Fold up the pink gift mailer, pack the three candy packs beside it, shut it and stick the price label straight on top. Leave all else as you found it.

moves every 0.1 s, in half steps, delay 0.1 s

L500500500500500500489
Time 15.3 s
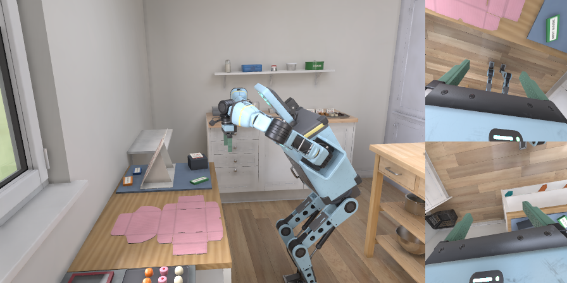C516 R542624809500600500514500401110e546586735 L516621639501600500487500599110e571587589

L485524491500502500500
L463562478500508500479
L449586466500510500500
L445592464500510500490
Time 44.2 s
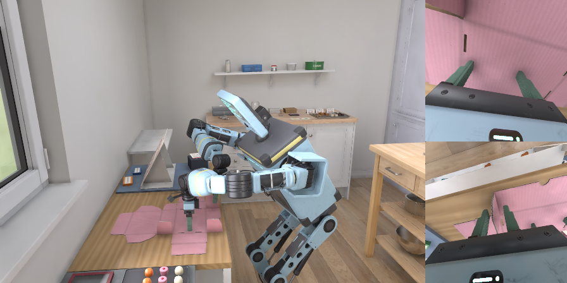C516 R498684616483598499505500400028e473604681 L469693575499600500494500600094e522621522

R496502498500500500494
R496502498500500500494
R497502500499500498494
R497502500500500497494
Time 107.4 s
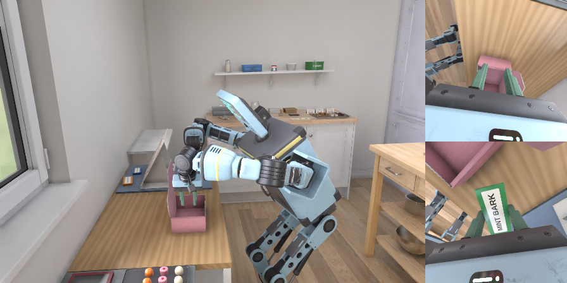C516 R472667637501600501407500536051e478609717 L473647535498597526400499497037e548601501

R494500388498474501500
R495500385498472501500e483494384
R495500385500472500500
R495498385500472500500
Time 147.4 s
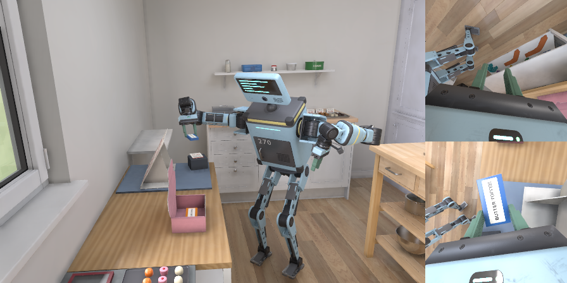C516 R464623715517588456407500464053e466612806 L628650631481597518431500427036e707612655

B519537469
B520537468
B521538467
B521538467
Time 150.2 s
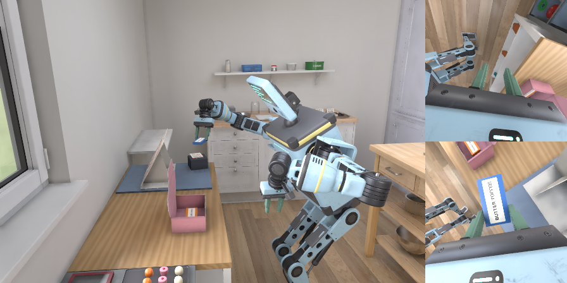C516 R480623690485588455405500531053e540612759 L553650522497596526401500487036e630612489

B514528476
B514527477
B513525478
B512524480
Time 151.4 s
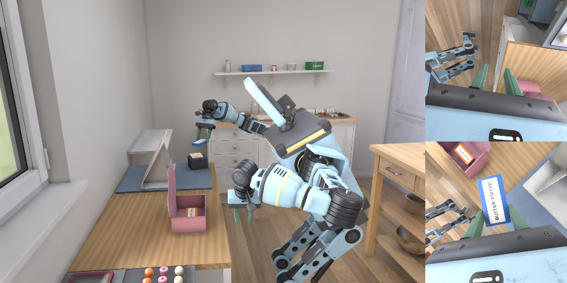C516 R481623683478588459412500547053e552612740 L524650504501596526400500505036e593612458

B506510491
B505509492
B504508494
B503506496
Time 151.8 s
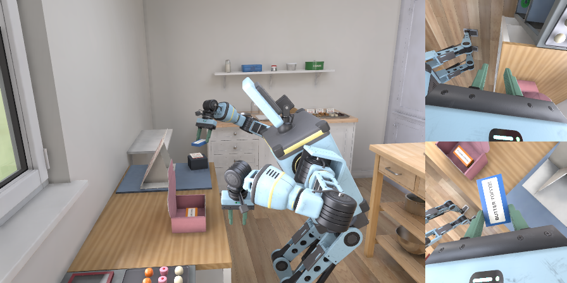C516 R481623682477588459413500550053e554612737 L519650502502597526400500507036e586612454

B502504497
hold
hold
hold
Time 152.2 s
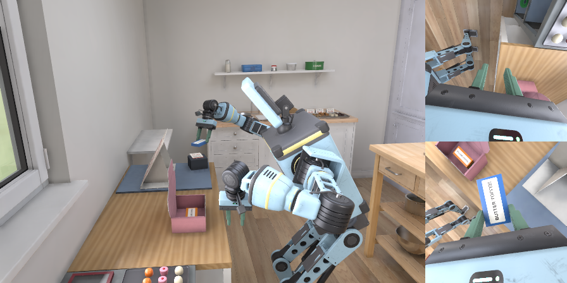C516 R481623682476588460414500550053e554612735 L518650501502596526400500508036e584612452

hold
hold
R494522454500492500500 L457494526503498500500
R488544406500482500500 L415488551506496501500
R481554391500480500500 L398490561507494499500
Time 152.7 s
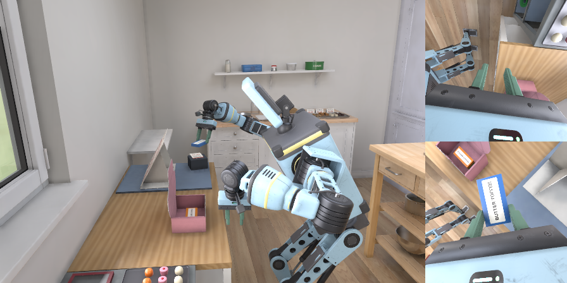C516 R481625678477588459412500548053e552612735 L515649503501596527400499507036e580611453

R483552389500480500500 L398490561507494499500
R488548390498480501500 L401486562507494499500e403478545
R488548393498480501500 L403484560507494499500e410476550
R487550391500480500500 L398486561507496502500
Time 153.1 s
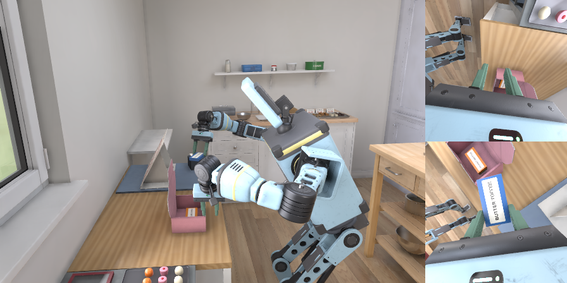C516 R478636653484588456406500534053e540617726 L492647516501595532400500503036e557607461

R485552393500480500500e442514441 L400488560507496502500
R485550393500480500500 L401488559507494502500
R486548394498480501500 L403486560506494501500
R486548394498480501500 L403486560507494499500
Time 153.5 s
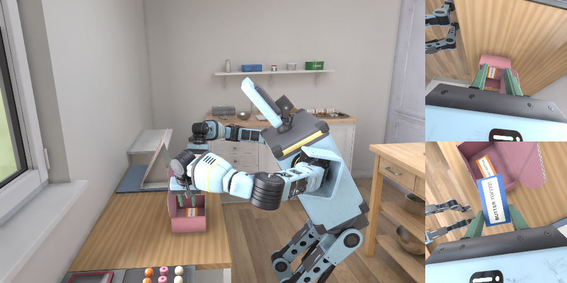C516 R475648629492589454402501519053e526620712 L470644530500593537400500500036e538604475

R486550394500482500500 L407488557507494499500
R486550394501482502500 L442492533504496502500
R487552399500480503500 L480498510
R492558418498484501500
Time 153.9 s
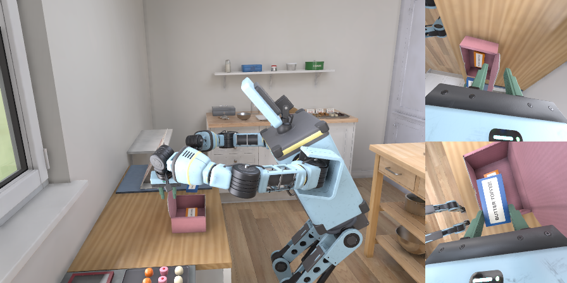C516 R472659606498589454400500504053e516626694 L452641541500591541400501496036e524603492

R492566448500492500500
R494578476500496500500
R499578496
R501562502
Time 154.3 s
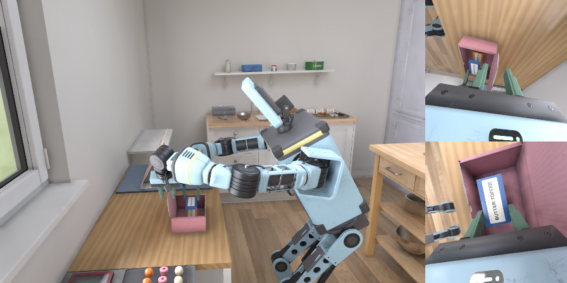C516 R471674593502589454400500496053e513633682 L452642541499591541400500496036e524604492

R498542501500500500511
R498520501
hold
hold
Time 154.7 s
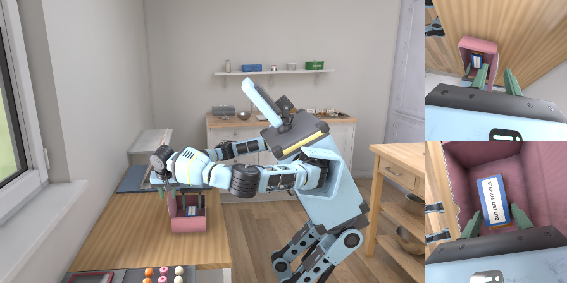C516 R471684593502588453400500496064e514638681 L452641541498591541400500496036e524604492

hold
R500500500
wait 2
R500452500
R500404503
R499394518498500501500
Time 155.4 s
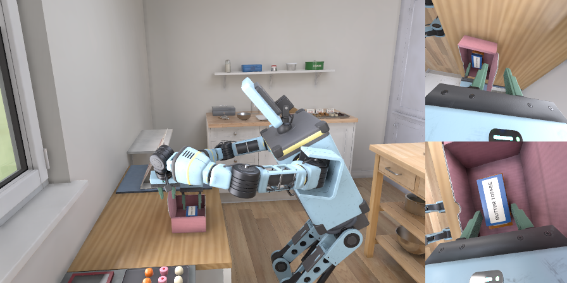C516 R471680593502588453400500496064e514636682 L452642541498591541400500496036e524604492

R497414538497500500493
R493432566495500496500
R490448589494500495495e522478564
R489454600493500498500
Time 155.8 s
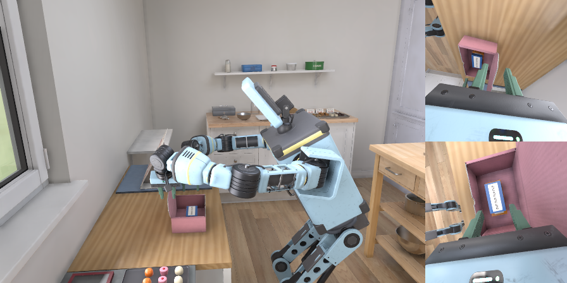C516 R470660601503587451400501496057e514627688 L452641540498591541400500496036e524604492

R488452603493500498494
R487454601492500496500
R481454596492500496496
R467460579495500496500
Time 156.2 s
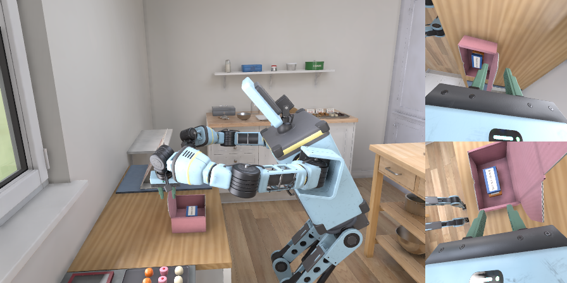C516 R467650623504584446400502496046e520624703 L452641541498591541400500496036e524603492

R450468556496500498496
R432480527496500498500
R419486507496500498500
R435508487497500500495 L498518507500500497497
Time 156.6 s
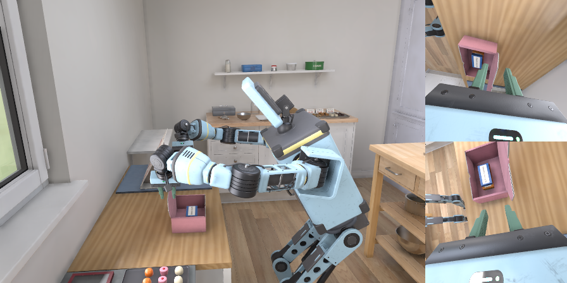C516 R456643637506582443400504496038e519620701 L452641541498591541400500496036e524603492

R467538467 L493550521501500494500
R488556459501500502495 L490568530499500493495
R499556460 L492564529
R501540472500500500472 L498544520500500497472
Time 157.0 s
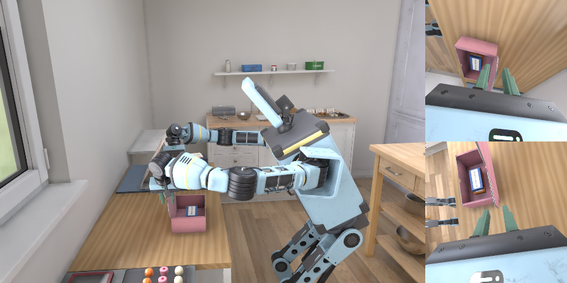C516 R447649631507581441400505495028e514620690 L451651544502591541400504496028e522608495

R502516486 L501518507
R502502496 L501502502
hold
hold
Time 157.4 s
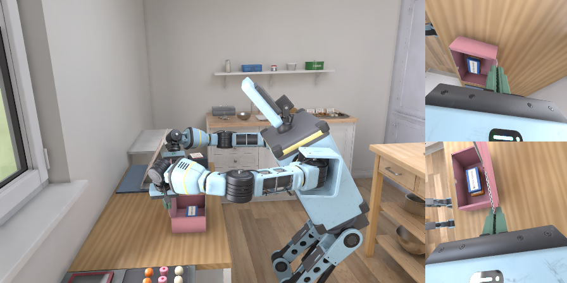C516 R447654627507581441400505495002e514623689 L450656547503591541400505496003e520610497

hold
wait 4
R512500499501520504500 L511500501500480503500e518490468
R524500499501538507500 L522500503499462506500
R533500497501548507500 L531498507501452507500
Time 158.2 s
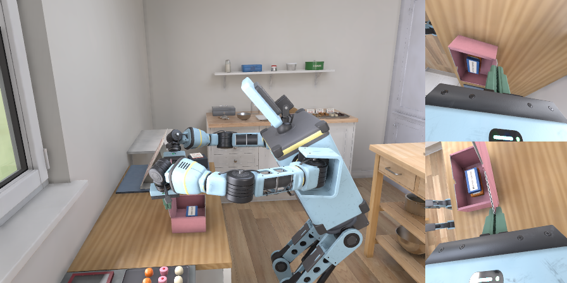C516 R448654627502581442400504502002e515624693 L451656547499591540401504490002e522609494

R529500492498552504500e537500565 L530498510501446504500
R529500488498556501500e531492550 L527500512500442500500
R529500485500558500500 L525500516502442499500
R527500482500560500500 L525500519502440499500
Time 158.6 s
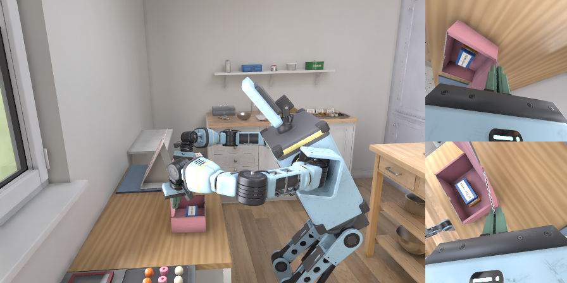C516 R455654626476581446408500540002e523625707 L457656549480591536412499452002e530606483

R524500479498558501500 L522498521500440500500
R523500477498558501500 L518500524500442500500
R520502474500558503500 L518502527501442502500
R519504472499558506500 L518504527502442503500e487478523
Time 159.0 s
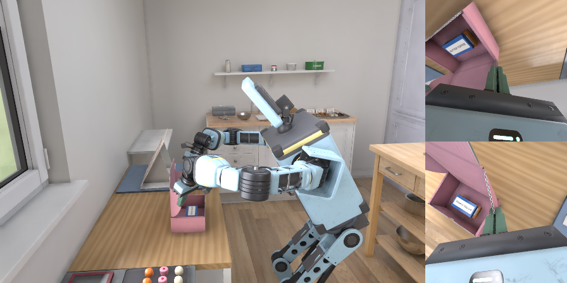C516 R460654622454580462436500577002e524624709 L462656553465591523442499418002e532602482

R519504472497558510500 L516504528503442508500e484478528
R519508472495556514500 L516506528503442513500
R519512472493554521500 L516510528505446519500
R520520474492548529500 L518520527506452528500
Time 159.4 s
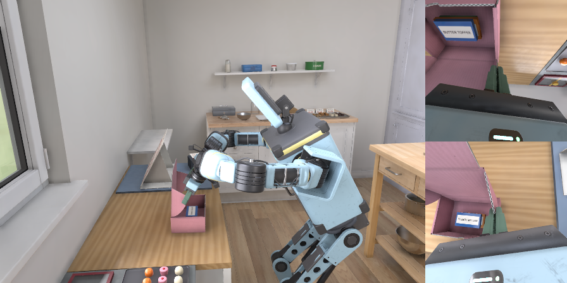C516 R465655617437576485475499597002e518625699 L466657559452588506484498401002e528598488

R524528479491538540500e483526452 L522528521508460539500
R525528486492526542500e487508467 L521528514505474542500
R518524494496510534500e491490482 L513524507503490533500
R510520497498502527500e490466487 L507520502500498526500
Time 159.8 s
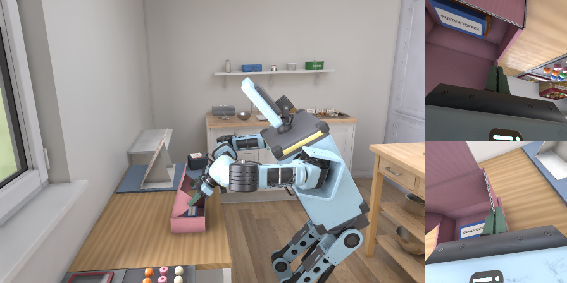C516 R470660613417556502504503600002e515630689 L471662563430571493513503401002e523602494

R510520497500500523500e482424471 L508518501497500522500
R512518496499500521500e478394446 L508518501499500521500
R512520499499500521500e482392428 L506518501499500521500
R507520499500500523500e487410409 L506518501497500522500e489522519
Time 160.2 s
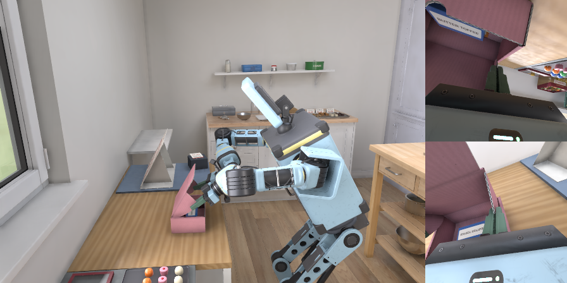C516 R472665612408539502505506600002e511615682 L473667564418557493513506401002e521607496

R504520502502500522500e495434405 L504518502497500522500e485500532
R504520502500500520500e496460407 L506522508498500520500e474452568
R502514503499500518500e500480424 L504516505498500517500e474418594
R501508502e501492456 L500508500e489442567
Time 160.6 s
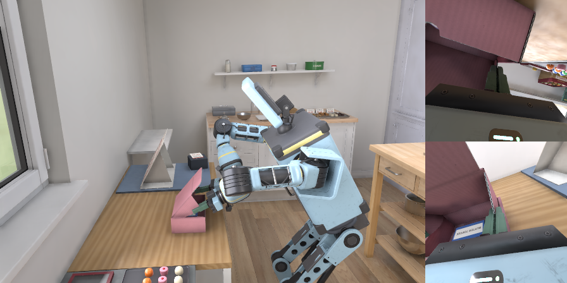C516 R474669612403522502504507600002e510601663 L474670564409542492512508401002e518606504

L498502497498500501500e498476524
hold
hold
hold
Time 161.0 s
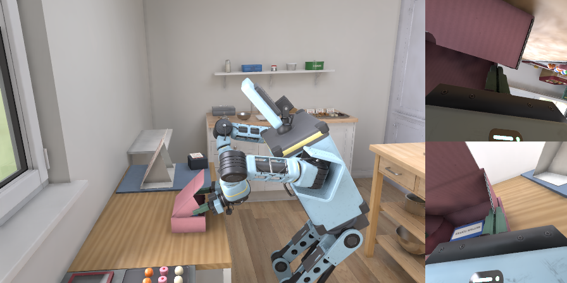C516 R474670613402518502504507600002e510600657 L475672564408537492511508401002e516598512

L497500500500500500515
hold
hold
L500500500
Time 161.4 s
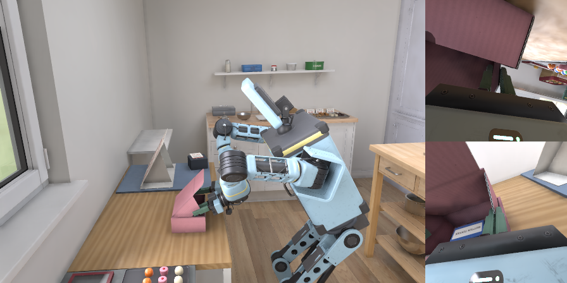C516 R474670613402518502504507600002e510600658 L474672564408538492511508401018e516598512

L510500500499500496500
L538498501498502481500
L557498499500502470500
L549500498500502467500e516466475
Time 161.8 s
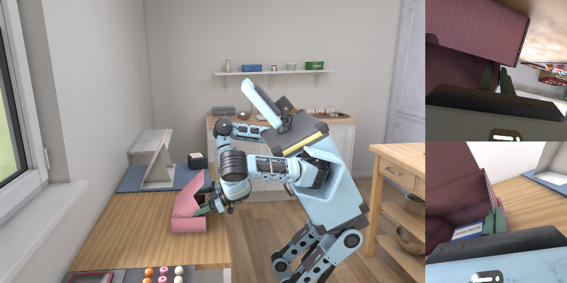C516 R474670613402518502503507600002e510600658 L476672564409541492512507401018e517597511

R498500501501500502500 L530498487500502467500
R500500503504498502500 L514492449498502468500e545476417
R501502504507496502500e503490490 L502478428492510473503e564500380
R500500503506494501500e505482486 L489442453480528480500e567484400
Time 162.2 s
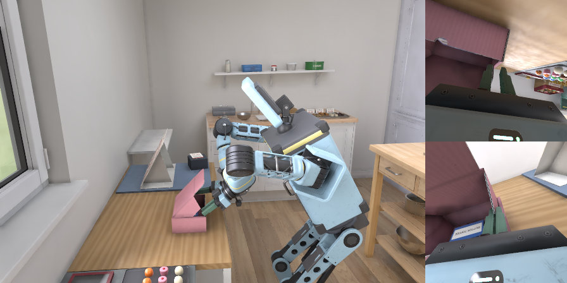C516 R474670613402518501502506600002e510599657 L486671559423564493511503401017e523590500

R500498503506496501500e504482489 L479414489469544483505
R501500507506496501500e505484486 L474404505462552484500
R501500507506494501500e507480482 L473404508462554487508
L476408506465552487500e543442497
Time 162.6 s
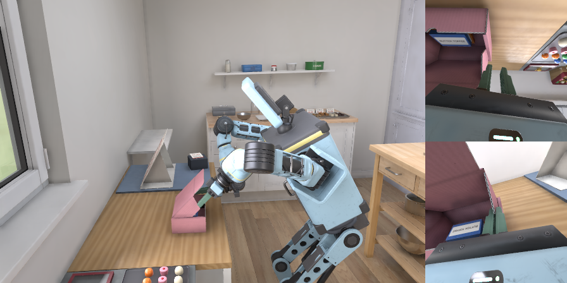C516 R474670614402518497498501600002e511595655 L482654553432574500481483403023e537580486

L479414506467548487511e525474496
L478426520466550486500e498500504
L475442537462554487519e470514523
L475464560461556485500e444524546
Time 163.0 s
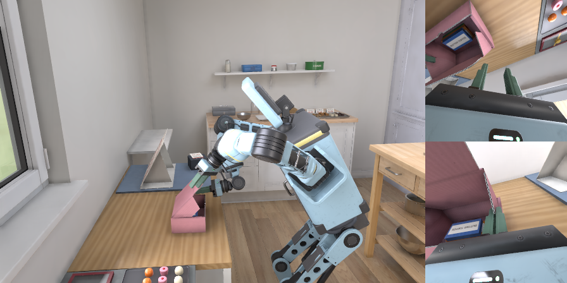C516 R474670614402518496496500600002e512594653 L477637555440580505449466421036e542572486

L475482575461556485524e438514571
L475494582461556485500
L477496584463556485511
L489512567472544484500
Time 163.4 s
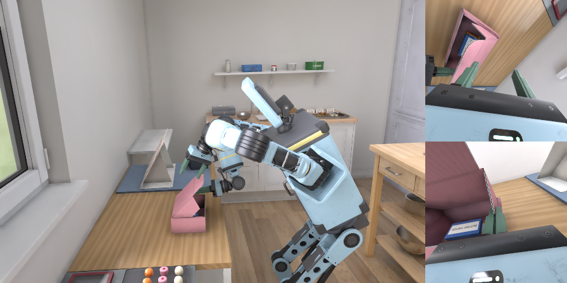C516 R474670614402518496496500600002e512594653 L471630571454589502416457467074e530575501

L503536546481530482500
L514556525490518480500
L523570510497508477504
L524570502500500474500
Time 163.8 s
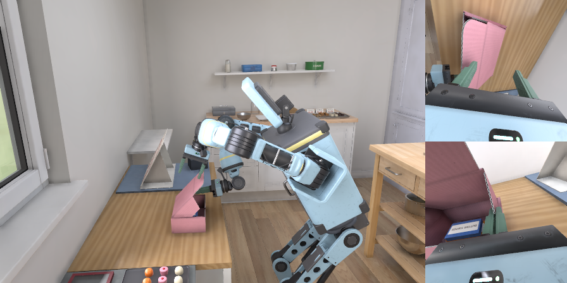C516 R474670614402518496496500600002e512594653 L470637582467594499406467496080e523578514

L517568499502498473500
L509566498500500474500
L504562499500500474496e484536512
L499556498500500477500
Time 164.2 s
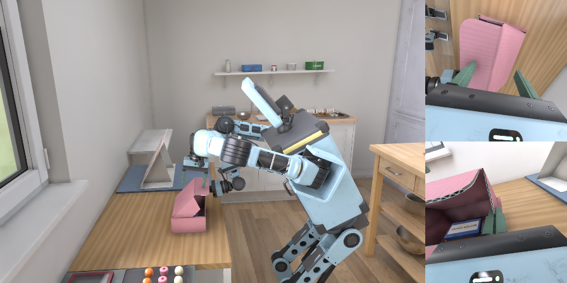C516 R474670614402517496496500600002e512594653 L474650582487599500401487496083e518587516

L493552498501500479478
L489540499500498497500
L483524498498498524480
L484512495498500540500
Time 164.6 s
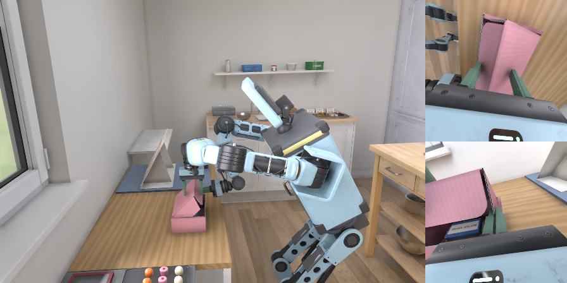C516 R474670614402518496496500600002e512594653 L473659583500600501400500496062e516593519

L489508496499500541490
L488504497499498541490
R498500501500500503515 L488502497499498541490
L492500499499500528500
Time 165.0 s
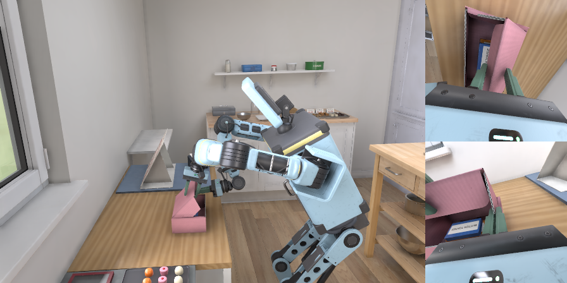C516 R474670614402518496496500600002e512594653 L470661582470596499405470496038e518589515

L496500498500500513500
hold
hold
L499500498500500500497
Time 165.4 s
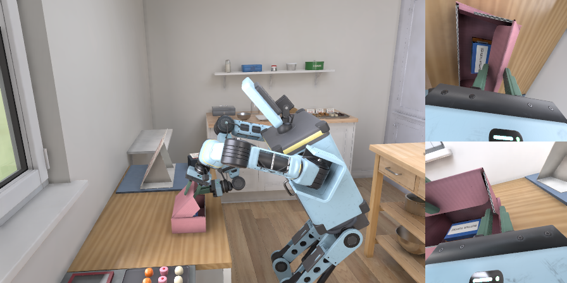C516 R474670614402517496496500600017e512594653 L469661582458591499409458497033e519587514

L499502498500500500496
L500502500
hold
R502500499 L500502500499500498513
